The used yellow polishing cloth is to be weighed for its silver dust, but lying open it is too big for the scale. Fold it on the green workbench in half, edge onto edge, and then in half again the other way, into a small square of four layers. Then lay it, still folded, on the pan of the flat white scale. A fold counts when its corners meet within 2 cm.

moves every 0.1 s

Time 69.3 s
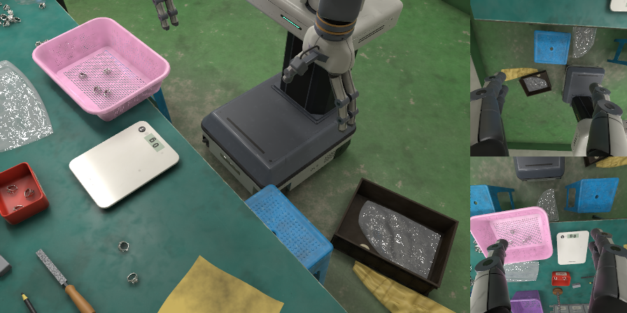C554 R453625445500600500563500422126t500425646i512574647m488574647e463575466 L536630380500600500437500578126t500575645i512426647m488426647e542579402

R500499501t500501500i500499500m500499500 L500499501
R497503496498498507500t500509500i500491500m500491500 L495504489497499501500
R493511487496495518500t500512500i500488500m500488500 L486511471493497503500
R490515481495491527500t500511500i500489500m500489500 L479517457491495505500
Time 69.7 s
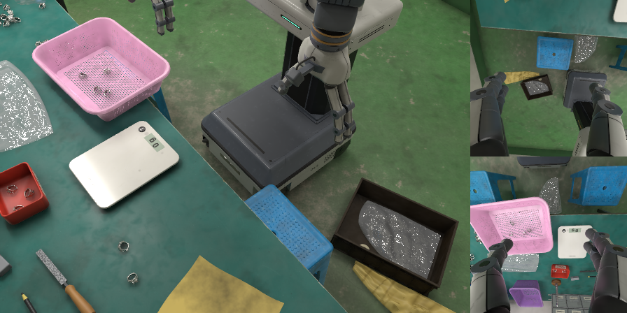C554 R451628442485599496566507425111t500435646i512563647m488563647e467577466 L533633372498600494435503576126t500575645i512426647m488426647e541581400

R490515479495489529500t500508499i500490499m500490499 L477519452490494507500
R491513480495487529500t500506500i500489500m500489500 L476519452489494507500
R494514481496486529500t500506500i500489500m500489500 L475519453488494507500
R498515481498485529500t500506500i500488500m500488500 L474519453488494507500
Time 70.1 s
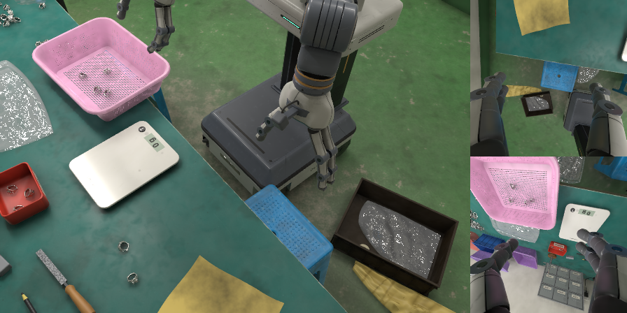C554 R447634433450585484571530436090t500443646i512551647m488551647e482589465 L523641352490597480429507570126t500575645i512426647m488426647e536588389

R502517481501484528500t500507500i500489500m500489500 L475520454489494508500
R506520481503482526500t500508500i500489500m500489500 L475520454489493509500
R510523481504481525500t500509500i500488500m500488500 L474520454489493509500
R514527483505480524500t500509500i500488500m500488500 L473520454489493510500
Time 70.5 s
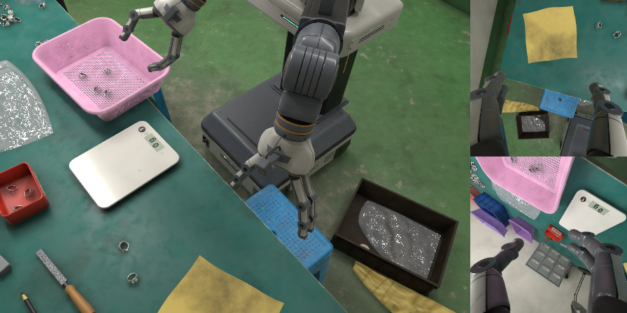C554 R449642425428564472569557455067t500453646i512537647m488537647e495606466 L513650333482592465422508562126t500575645i512426647m488426647e532598379

R519530484507479523500t500509500i500489500m500489500 L473521455489493510500
R523534486509478522500t500508500i500495500m500495500 L474522455488492511500
R527537487510478520500t500511500i500496500m500496500 L473522456488492511500
R530540490510478519500t500512500 L479517467491494509500
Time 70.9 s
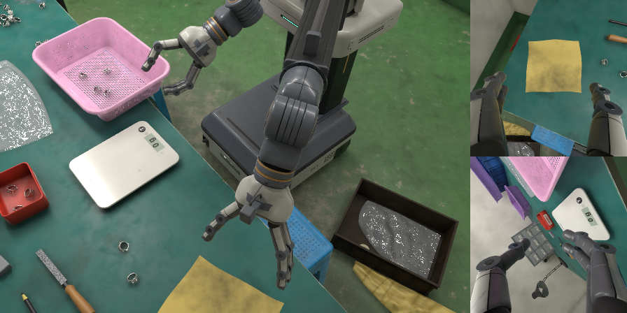C554 R458657418422546457557580483048t500464646i512529647m488529647e506627470 L502659314474583450415505552126t500575645i512426647m488426647e527610369

R533542492510478518500t500504499i500494499m500494499 L489507484
R535543496511478516500t500512497i500488497m500488497 L498500497498499502500
R536543499512478515500t500504499i500497499m500497499
R536543501512478514500t500501501i500504501m500504501
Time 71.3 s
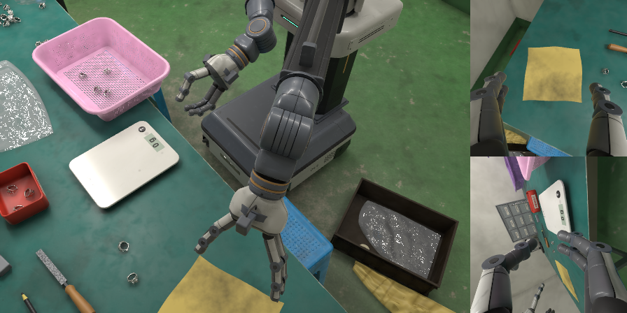C554 R472674416429536440537592511031t500473644i512522645m488522645e515646477 L501660312473581448414504551126t500575645i512426647m488426647e525613367

R536543503511479513500
R527532503508484509500
R514515502504492504500
R503503501
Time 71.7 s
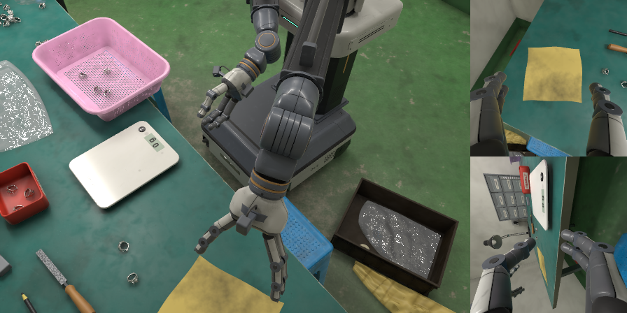C554 R482685416436534431523594525040t500471646i512528647m488528647e519657483 L501660312473581448414504551126t500575645i512426647m488426647e525613367

hold
hold
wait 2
R500497502 L500497502
L500496502
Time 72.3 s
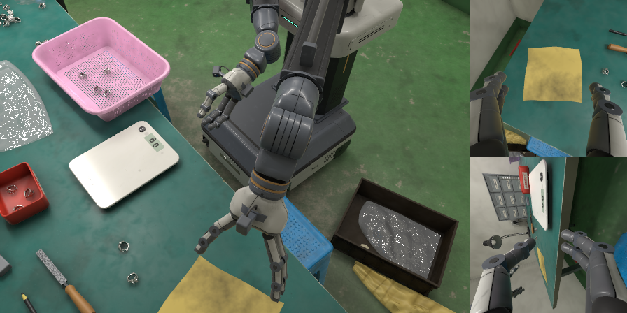C554 R481685416436535431524594525040t500471646i512528647m488528647e519657483 L501660312473581448414504551126t500575645i512426647m488426647e525613367

R500497502
hold
hold
hold
R500501501 L500500501
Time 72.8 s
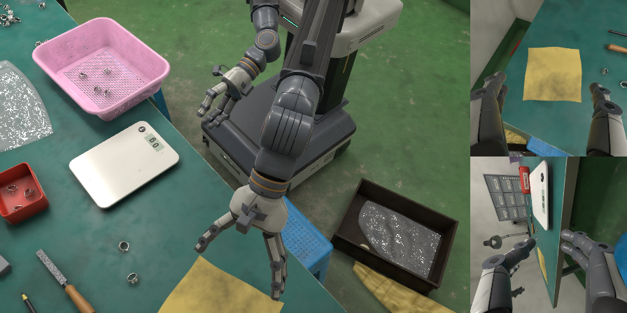C554 R481685417436535431524594525040t500471646i512528647m488528647e519657483 L501660312473581448414504551126t500575645i512426647m488426647e525613368

R500508501e499509500 L500507501e500509500
R500516501e499517500 L500516501e500518500
R500523501e499523500 L500523501e500525501
R500522501e499523500 L500522501e500524501
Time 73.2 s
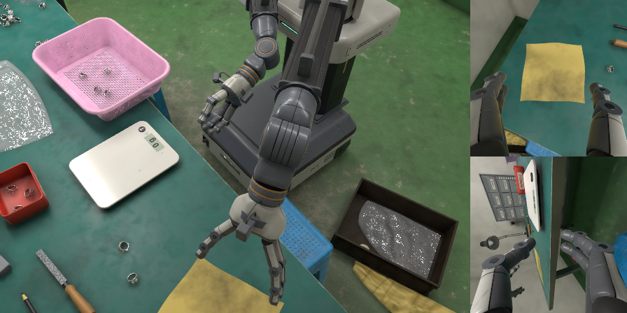C554 R481692417436535431524594525040t500471646i512528647m488528647e519663483 L501667312473581448414504551126t500575645i512426647m488426647e525619367

R500519501e499521500 L500518502e500521500
R500511500e499514500 L500511502e500514500
hold
R500499501
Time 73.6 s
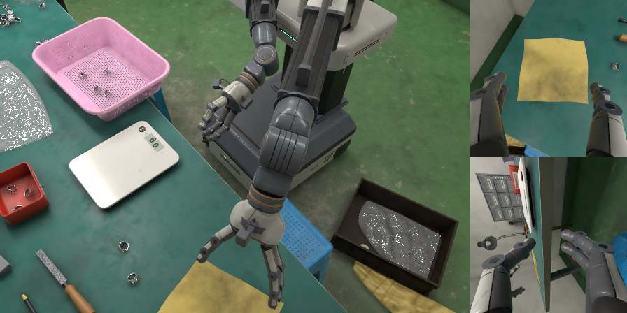C554 R481696416436535431524594525040t500471646i512528647m488528647e519668483 L501672312473581448414504551126t500575645i512426647m488426647e525625368

hold
hold
hold
L497516498499500500500
L493534496498500501500
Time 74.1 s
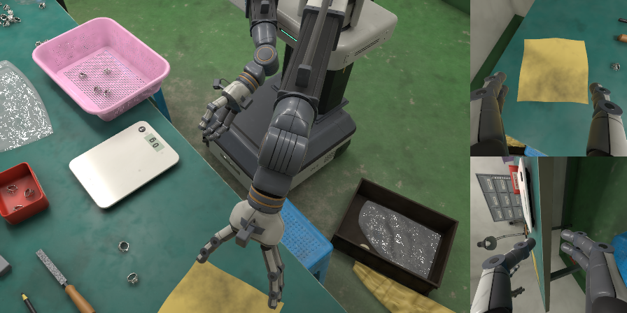C554 R481696417436535431524594525040t500471646i512528647m488528647e519668483 L501673312473581447414504551126t500575645i512426647m488426647e525627367

L491543495497500501500
L491537495
L493529496
L495523498
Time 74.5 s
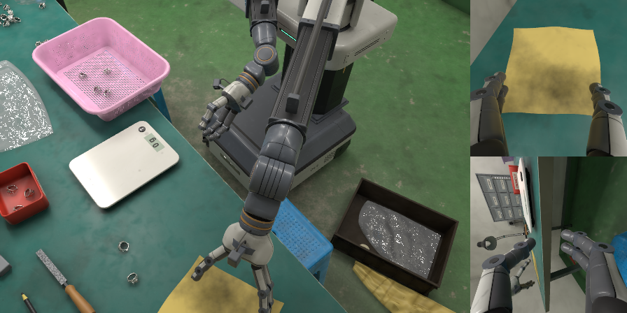C554 R481697417436535431524594525040t500471646i512528647m488528647e519668483 L497689309472579445414504550126t500575645i512426647m488426647e522641366

L498518500
L499514501
L500507501
L500505501500500500500
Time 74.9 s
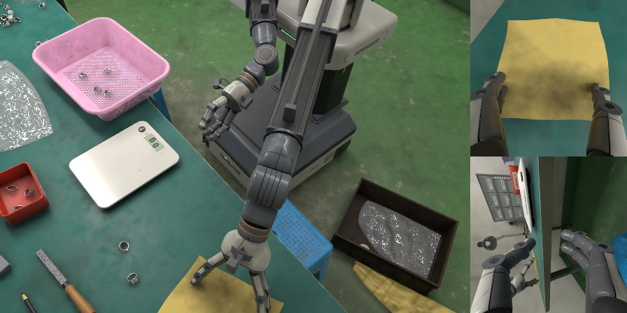C554 R481696417436535431524594525040t500471646i512528647m488528647e519668483 L497694309472579445414504550126t500575645i512426647m488426646e522646366

hold
hold
L508504512500501500500
L516504524501502500500
L522503532501503499500
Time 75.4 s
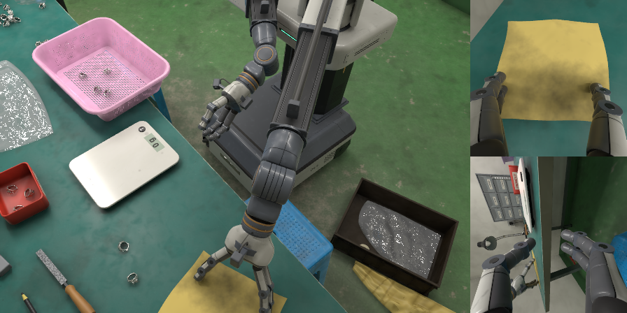C554 R481697417436535431524594525040t500471646i512528647m488528647e519669483 L499694313471578445414504551126t500576645i512426647m488425646e525646370

L521503532501503499500m500502501
L518502533501503500500
L513502533501504500500t500499501
L504502534501506499500m500502501
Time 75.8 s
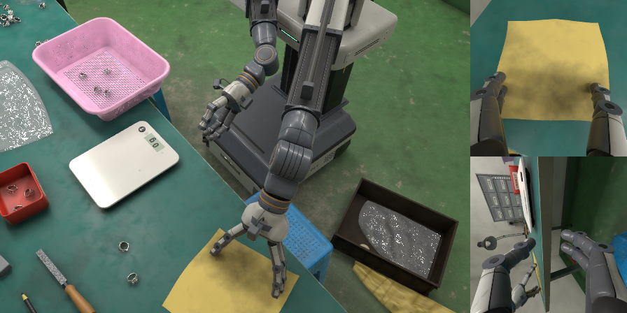C554 R481697417436535431524594525040t500471646i512528647m488528647e519668483 L506694325468578446417504555126t500575646i512426647m488425646e532646382

L496502535501507499500
L491502536501508499500m500503501
L489502537500509500500
L488502537500509499500t500500499
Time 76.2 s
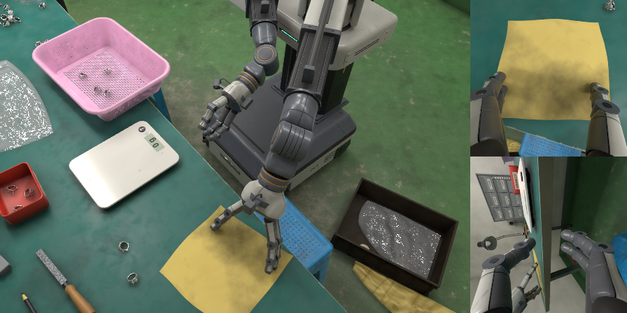C554 R481697417436535431524594525040t500471646i512528647m488528647e519668483 L503694339463578450423504563126t500574646i512426647m488425646e533645393

L488502536500509499500
L488503536501509499500t500501499m500503501
L488503536501509499500m500503501
L488502536500509499500
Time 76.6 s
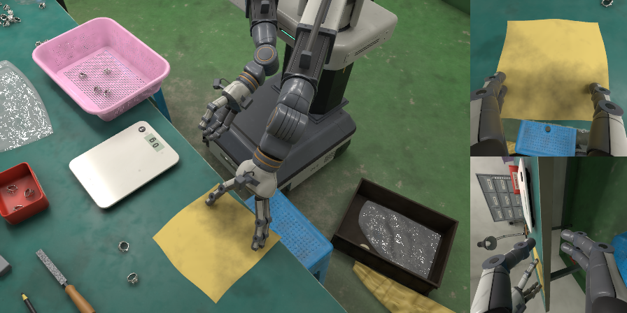C554 R481696417436535431524594525040t500471646i512528647m488528647e519668483 L498694352458578455430504572126t500574646i512426647m488425646e533645403

L489502535500508499500m500504502
L490502533500507499500m500504502
L492502529500505499500t500502499
L494503525
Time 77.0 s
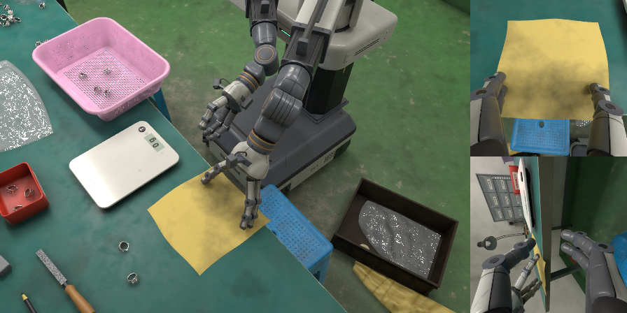C554 R481697417436535431524594525040t500471646i512528647m488528647e519668483 L494694365454578458437504577126t500575645i512426647m488425646e532645413

L496502521
L498502514t500501500m500505502
L499499506
L499487502
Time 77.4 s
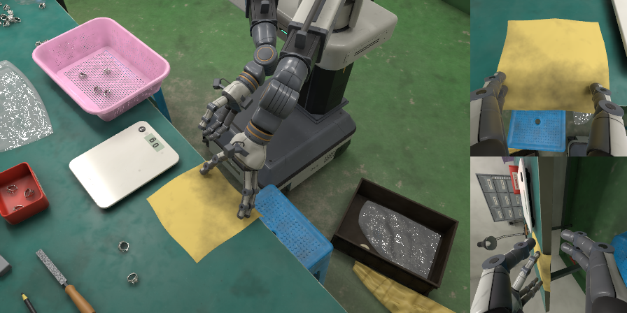C554 R481697417436535431524594525040t500471646i512528647m488528647e519668483 L494694370454579459437504578126t500576645i512426647m488426647e531645418

L499476501
L500478501t500499500m500501500
Lm500497499
hold
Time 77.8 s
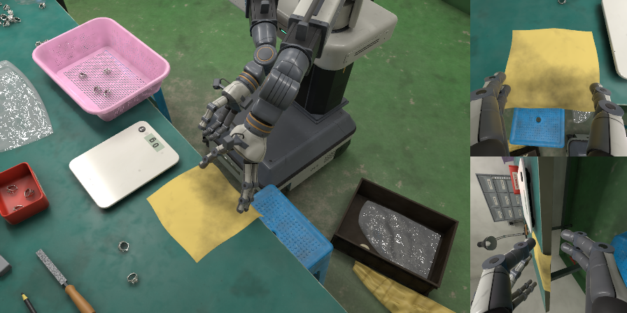C554 R481697417436535431524594525040t500471646i512528647m488528647e519668483 L493688370454579459438505578126t500575645i512426647m488429648e531640418

L500498501m500497499
hold
L504497500503497504500t500491500i500509500m500508499
L512496499508491510500t500487500i500512500m500512499
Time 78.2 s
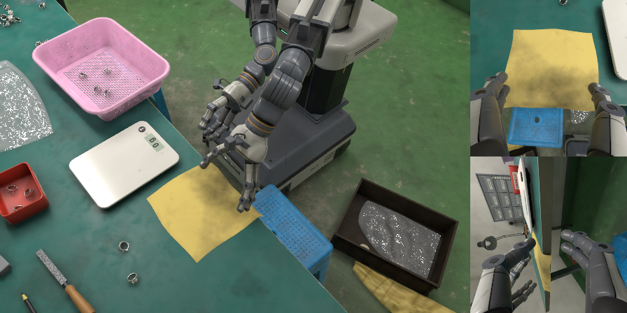C554 R481697417436535431524594525040t500471646i512528647m488528647e519668483 L494687370453578460435500576121t500570646i512431647m488432647e532640418

L518495498511485515500t500488500i500511499m500511499
L520495498513483517500t500491500i500511500m500511500
L520495498513483517500t500494500i500512500m500512500
L520495497513483517500t500494500i500512500m500512500
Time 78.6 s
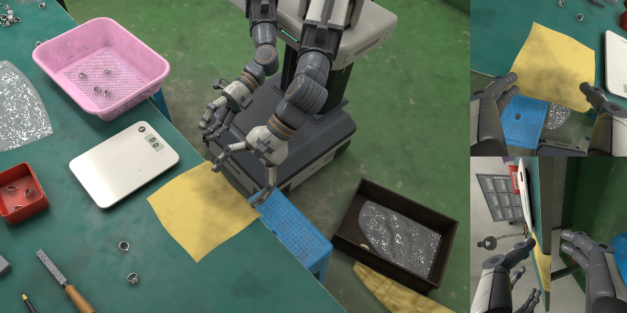C554 R481697417436535431524594525040t500471646i512528647m488528647e519668483 L502686369444573461423472557095t500558646i512446647m488446647e542641417

L520495498513483517500t500494500i500512500m500512500
L520495498513483517500t500493500i500512500m500512500
L520496498513483517500t500493500i500512500m500512500
L519497498513483517500t500492500i500512500m500512500
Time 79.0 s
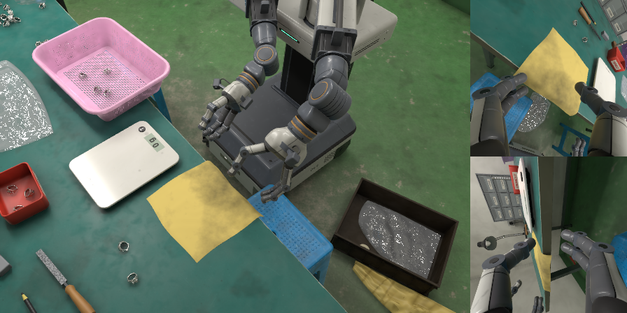C554 R481697417436535431524594525040t500471646i512528647m488528647e519668483 L510684368437566459423445531073t500550646i512460647m488461647e552643417

R505500495 L517501499513483517500t500491500i500511500m500511500
R513501485 L514507499513483517500t500491500i500505500m500505500
R521501476 L512514499513483516500t500491500i500505500m500505500
R523502472 L510517499513483516500t500489500
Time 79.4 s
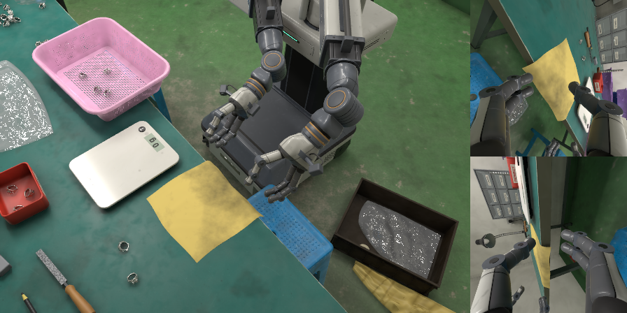C554 R487697410436535431524594525040t500471646i512528647m488528647e523669478 L515688367432558455434425501054t500539646i512468647m488469647e559649419

R523502472 L509519500513483516500t500497500i500503500m500503500
R523502473 L509519500513483517500t500488498i500511498m500511498
R518502474 L506519498511485515500t500498500i500501500m500501500
R509503476 L501518495509488512500t500489498i500506499m500506499
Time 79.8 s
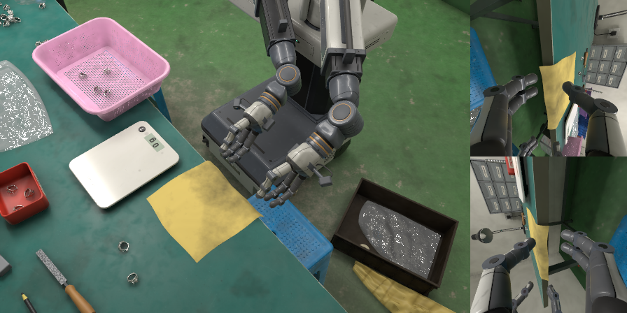C554 R495699399436535431524594525040t500471646i512528647m488528647e530671467 L518696366431551449455414475039t500531645i512474646m488474646e562658421

R498503480 L494514492506492507500t500501501i500495501m500495501
R489502484 L489509490503496503500
R485501486 L485503490
R484500488 L485500490t500501500i500498500
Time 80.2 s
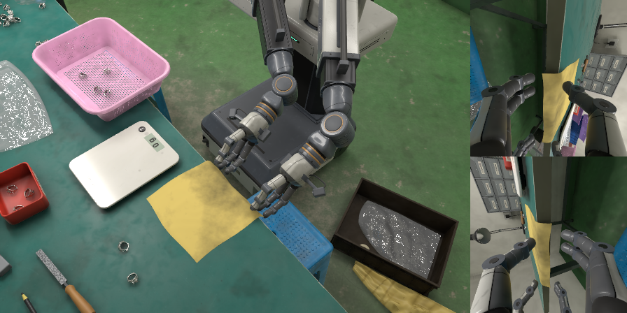C554 R492700392436535431524594525040t500471646i512528647m488528647e528673459 L514700361431550447461413469043t500531646i512471647m488471647e559663418

R488499492 L488498492
R494498497
R499498500
hold
hold
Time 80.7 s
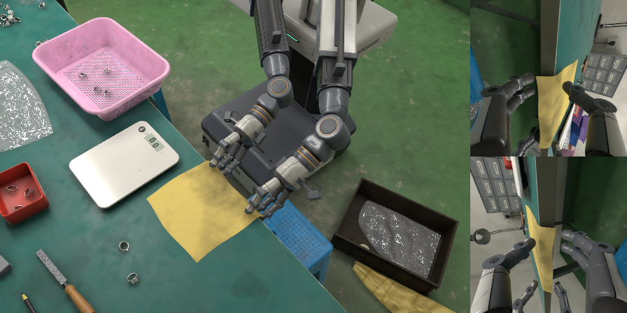C554 R489700390436535431524594525040t500471646i512528647m488528647e526673457 L512699360431550447461413470043t500531645i512470647m488471647e557663416

R500496501t500505500i500495500m500495500 L501496501t500496500i500504500m500505500
R501493502t500506500 L502494502t500495500i500505500
R501491502t500506500i500494500m500494500 L502491502t500495500i500505500m500505500
R501491502t500506500i500494500m500494500 L501491502t500495500i500505500m500505500
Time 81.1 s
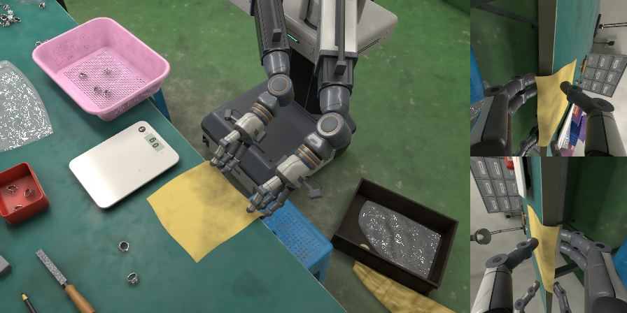C554 R489698390436535431524594525030t500476646i512523647m488523647e526671457 L512698360431550447461413470035t500526645i512474647m488475647e557662417

R501491501t500506500i500494500m500494500 L501491502t500495500i500505500m500505500
R501491501t500506500i500494500m500494500 L501491502t500495500i500505500m500505500
R501491501t500506500i500494500m500494500 L502490502t500495500i500505500m500505500
R501492502t500506500i500494500m500494500 L501491502t500495500i500505500m500505500
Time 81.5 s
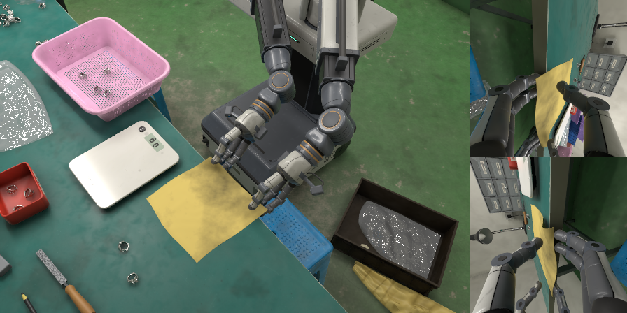C554 R490695391436535431524594525016t500483646i512516647m488516647e526669457 L513695361431550447461413470023t500520645i512480647m488480647e558659417

Rt500506500i500494500m500494500 L501495502t500495500i500505500m500505500
R501499502t500506500i500494500m500494500 L501499502t500495500i500505500m500505500
R501502501t500506500i500494500m500494500 L502501502t500495500i500505500m500505500
R501502502t500506500i500494500m500494500 L502502502t500495500i500505500m500506500
